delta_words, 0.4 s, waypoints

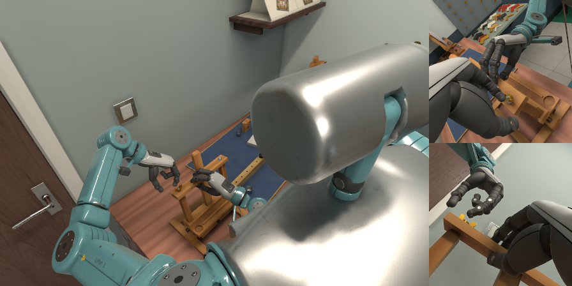R -99 644 572, -83 36 43, -30 -93 21, 8, tips 14 36 124, 23 59 125, 4 59 125. L -183 604 528, 6 98 -17, -89 -2 -46, 17, tips 15 -24 125, 15 -69 125, 6 -43 74. Base. Camera 1696, -4 64 77, 100 6 0

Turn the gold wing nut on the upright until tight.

R right 1 down 7 tipnear 1 tipright 1 close 8t500525489i497482492m501483491 L away 3 tipnear 2 ccw 18 tipleft 3 close 1t500500500i500500501m500500499 B500500500
